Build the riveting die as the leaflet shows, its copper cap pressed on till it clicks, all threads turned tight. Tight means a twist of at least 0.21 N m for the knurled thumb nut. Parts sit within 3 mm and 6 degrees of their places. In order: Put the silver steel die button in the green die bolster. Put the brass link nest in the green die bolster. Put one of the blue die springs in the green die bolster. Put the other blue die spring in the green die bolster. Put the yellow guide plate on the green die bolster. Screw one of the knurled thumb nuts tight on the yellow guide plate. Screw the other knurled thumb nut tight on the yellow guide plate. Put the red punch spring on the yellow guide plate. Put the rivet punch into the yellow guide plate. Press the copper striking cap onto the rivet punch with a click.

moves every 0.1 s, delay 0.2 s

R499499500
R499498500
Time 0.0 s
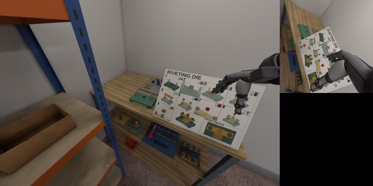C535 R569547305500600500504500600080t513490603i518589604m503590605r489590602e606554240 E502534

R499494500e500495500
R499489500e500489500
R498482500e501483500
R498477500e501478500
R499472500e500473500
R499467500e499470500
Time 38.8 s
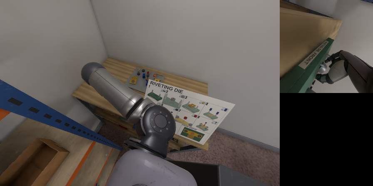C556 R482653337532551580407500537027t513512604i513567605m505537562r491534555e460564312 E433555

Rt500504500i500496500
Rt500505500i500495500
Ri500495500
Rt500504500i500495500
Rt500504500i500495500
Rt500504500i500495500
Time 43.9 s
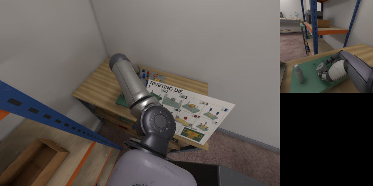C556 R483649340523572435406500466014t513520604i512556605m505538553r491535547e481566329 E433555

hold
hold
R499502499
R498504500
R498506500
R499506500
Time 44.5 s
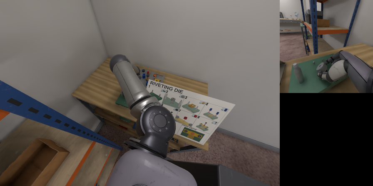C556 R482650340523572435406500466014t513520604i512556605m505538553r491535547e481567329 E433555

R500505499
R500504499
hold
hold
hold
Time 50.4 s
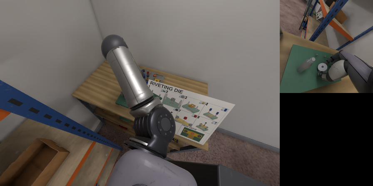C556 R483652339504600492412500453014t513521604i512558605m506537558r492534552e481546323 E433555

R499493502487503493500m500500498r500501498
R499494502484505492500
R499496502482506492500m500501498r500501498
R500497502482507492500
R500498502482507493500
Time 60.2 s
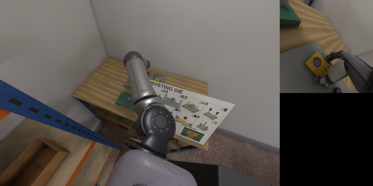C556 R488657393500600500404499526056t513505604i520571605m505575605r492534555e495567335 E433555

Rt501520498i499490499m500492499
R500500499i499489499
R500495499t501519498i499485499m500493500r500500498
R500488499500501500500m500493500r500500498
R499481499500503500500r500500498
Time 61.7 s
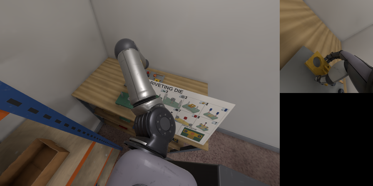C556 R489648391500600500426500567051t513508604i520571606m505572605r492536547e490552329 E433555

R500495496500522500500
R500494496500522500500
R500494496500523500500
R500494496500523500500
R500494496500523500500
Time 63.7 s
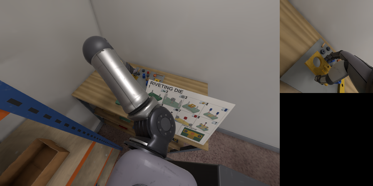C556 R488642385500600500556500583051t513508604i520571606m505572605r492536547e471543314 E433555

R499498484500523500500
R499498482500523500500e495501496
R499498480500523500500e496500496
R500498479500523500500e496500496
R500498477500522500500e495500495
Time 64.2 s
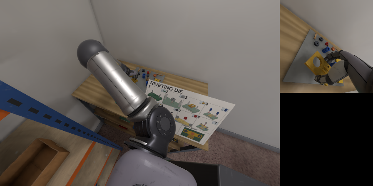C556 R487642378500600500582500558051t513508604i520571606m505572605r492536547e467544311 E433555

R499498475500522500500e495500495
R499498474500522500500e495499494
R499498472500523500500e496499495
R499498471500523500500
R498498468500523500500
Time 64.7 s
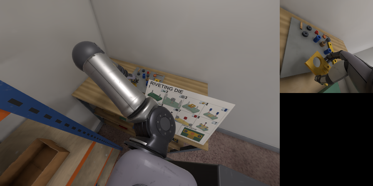C556 R487642368500600500597500526051t513508604i520571606m505572605r492536547e465544309 E433555

R498498466500523500500
R497498463500523500500
R496498460499523500500
R493499455499522500500
R491501453500520500500
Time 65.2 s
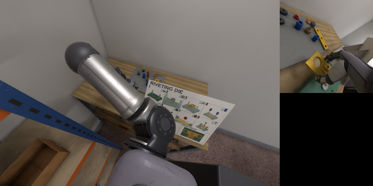C556 R486642354500600501600500490051t513508604i520571606m505572605r492536547e463542305 E433555

R488505456500516500500e495496488
R488509463500512500500
R491511476499507500500
R495512487t501520498m500494499r500501500
R498510495
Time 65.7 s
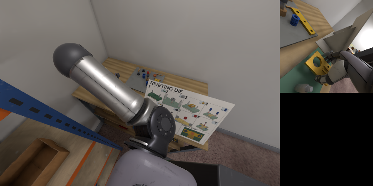C556 R481645336500600500593500464051t513508604i520571606m505572605r492536547e460540299 E433555

R500507497
R500503498
hold
hold
hold
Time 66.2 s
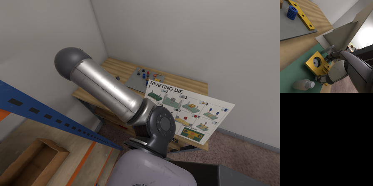C556 R480649333500600500593500463051t512508605i520571606m506572605r492537547e459543299 E433555

hold
R501498499
hold
R501498500
hold
R501498499
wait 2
R500498499500501500500
R500499499499502500500
R501501499499502501500
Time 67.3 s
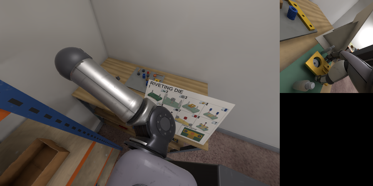C556 R481649334500600500593500463051t512508605i520571606m506572605r492537547e459543299 E433555

R501502499
R501503499
R500503499
R500503499
R500504499
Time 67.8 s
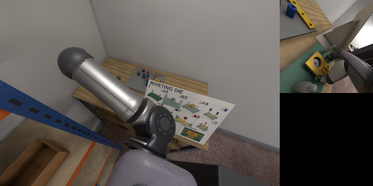C556 R481650334499600498592500461051t512508605i520571606m506572605r492537547e459544301 E433555

R500504499
R500504499
R500502499
hold
hold
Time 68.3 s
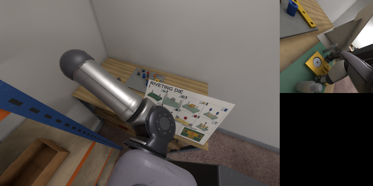C556 R481652334499600498592500461051t512508605i520571606m506572605r492537547e459546301 E433555

Rt503519497i499487498
R501499499t501509500i499494500m500497500
Rt500499500i500501500m500501500
Rt500498500i500502500m500502500
Rt500498500i500503500m500503500
Rt500497500i500504500m500504500
Rt500497500
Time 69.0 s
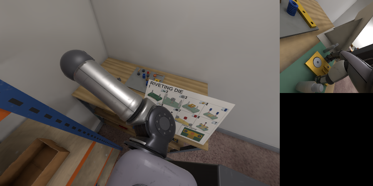C556 R481653334499600499592500461055t512506605i520573606m506573605r492537547e459546302 E433555

R500499499t500497500r500500501
R500498499t501499500m500499500r500497508
R500494499t501505500i499498500m500497500
R501489499t500501500i500499500m500498500
R501480499t500505500i500497500m500497500r500500502
R501471500t500498500i500500499m500501500r500500501
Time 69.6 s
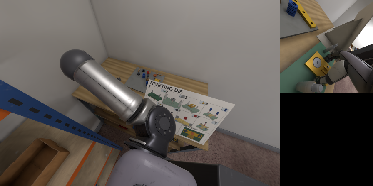C556 R481652334499600498592500461060t513503605i520576606m506576605r492534553e459546302 E433555

R504462504m500501500
R510458509i500501500
R519463521e518479504
R528472532500501499500e519488515
R536484541e520499526
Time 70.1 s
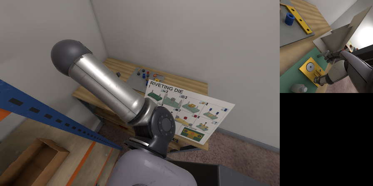C556 R483637336499600499592501461059t513504605i520575605m506575605r492534555e463534298 E433555

R540493545501501499500e520507532
R541499546
R541501546501501500500
R541503546501501500500
R541505546
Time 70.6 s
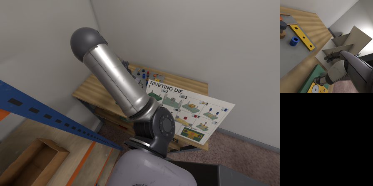C556 R497632353499600499592500460059t513504605i520575605m506575605r492534555e471535308 E433555

R539509544501501499500
R535514540
R527518529
R517520518
R507518507
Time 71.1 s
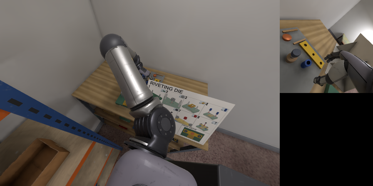C556 R515636374500600499591500459059t513503605i520575605m506575605r492534555e481546324 E433555

R502514502
R500510499
R499506499
R499503499
hold
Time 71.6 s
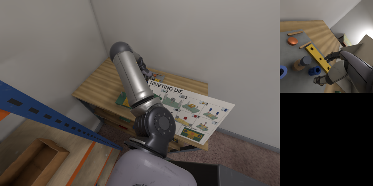C556 R519643379500600499591500459059t513503605i520575605m506575605r492534555e485554328 E433555

hold
hold
R500502498501501500500t500507500i500492500m500492500
R499506498t500510500i500489500m500489500
R499511498501500501500t500510500m500493500
R499513499501500501500t500503500m500495500
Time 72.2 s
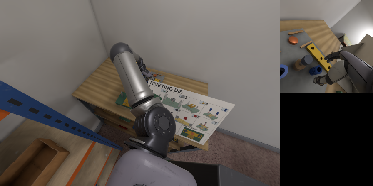C556 R519644379500600500591500458057t513504605i520574605m506574606r492534555e485555329 E433555

R500513499t500503500
R500511499t500501499i500498499m500497499
R500507499t500508499i500495500m500495499r500500498
R500505499t500502500i500499500m500498500r500501500
Rt500499500i500502500m500501500
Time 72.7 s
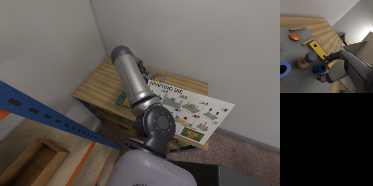C556 R519650378499600501591501458037t513514605i520563605m506564605r492534555e485559330 E433555

Rt500497500i500503500r500500501
hold
hold
hold
Rt500505500i500495500m500496500
hold
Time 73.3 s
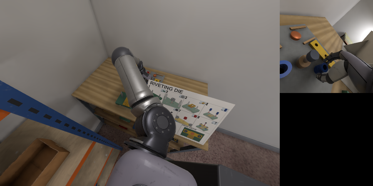C556 R519652378499600501591501458037t513514604i520564605m506564605r492534555e485560330 E433555

Rt500505500i500495500m500496500
Rt500504500i500495500m500496500
Rt500504500i500495500m500496500
Ri500495500m500496500
Rt500504500i500495500m500496500
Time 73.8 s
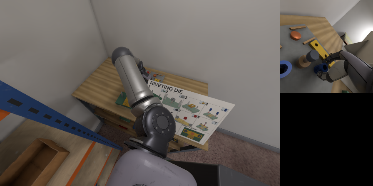C556 R519652378499600501591501458025t513520604i520557605m506559605r492534555e485560330 E433555

Rt500499500i499500500m500495500
Rt500505499i499498499m500499499
Rt501511497i499495498m499497498r500500498
Rt501514496i500494498
Rt501510498i500495499r500500497
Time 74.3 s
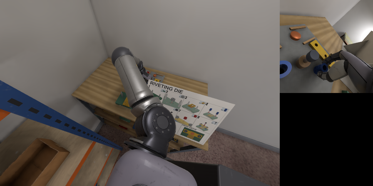C556 R519651378499600501591501458022t513520605i519555605m506556605r492534555e485560330 E433555

R500496499t501510498m500496499
R501492499i499494499r500500498e503494500
R499485498r500500498e502488498
R496477495e499482495
R487470489r500500498
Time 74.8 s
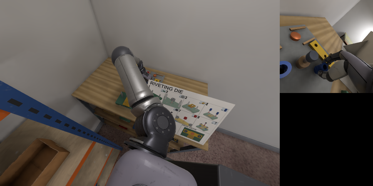C556 R519650378499600501591501458020t513523604i520555606m505556605r492534552e485559330 E433555

R476465480t501511497i499493498m500495498r500500498
R466464472t501513497m500494498
R462466465t501513496i499492497r500501498
R464469459
R468472454i498493498e482466462
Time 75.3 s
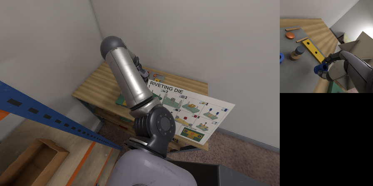C556 R510637371499600501591501458020t513523604i520555605m505556605r492534549e480547323 E433555

R475473450r500501499e486466460
R483474446e490466457
R490478444e493469457
R496484444e496474459
R499494452e497483469
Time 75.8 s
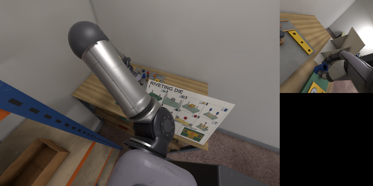C556 R498625350499600502591501458020t512523604i520555605m505556605r492535547e472531305 E433555

R501505466
R500512481
R500514491
R499511497
R500508498
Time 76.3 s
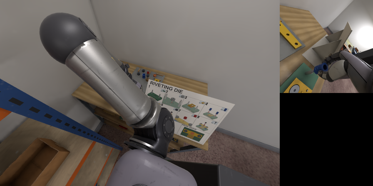C556 R497625334499600501591501458020t512523604i520555605m505556605r492536547e470524293 E433555

hold
hold
R500500499
hold
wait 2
R500501499500499498500
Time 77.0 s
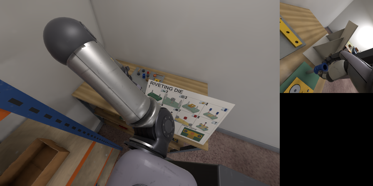C556 R497628334499600501591501458020t512523604i520555605m505556605r492536547e468526295 E433555

R499504499500499497500
R499508499
R499510499
R500513499
R501516499
R500519499
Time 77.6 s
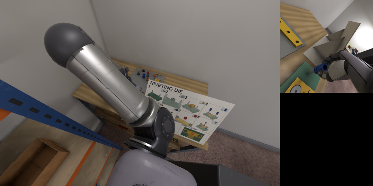C556 R497631334502600501591499459020t512523604i520555605m505556605r492536547e467529295 E433555

R500521499
R500522499501500500500
R500522499
R500519499
R500516499
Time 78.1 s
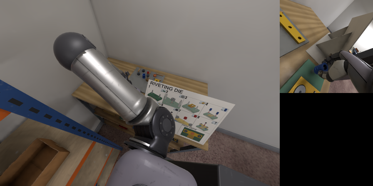C556 R497639334502600501591498459020t512523604i520555605m505556605r492536547e464535300 E433555

R500511499
R500508499e501505506
hold
hold
hold
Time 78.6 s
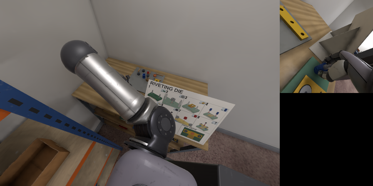C556 R497647334502600501591499459020t512523604i520555605m505556605r492536547e462540303 E433555

Rt502510498i499494499m500496499
Rt501503499i500498499m500498499
Rt500499500i500501500m500501500
Rt500498500i500502500m500502500
Rt500497500i500503500m500503500
Rt500496500i500504500m500504500
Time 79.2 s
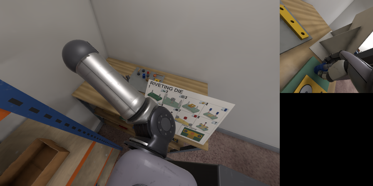C556 R497647334502600501591499459022t512521604i520556605m505557605r492536547e463540304 E433555

Rt500495500i500506500m500505500r500499504
Rt500497500m500503500
Rt500499500i500501500m500501500r500499505
R500496499t500498500i500502500m500502500r500499505
R500491499
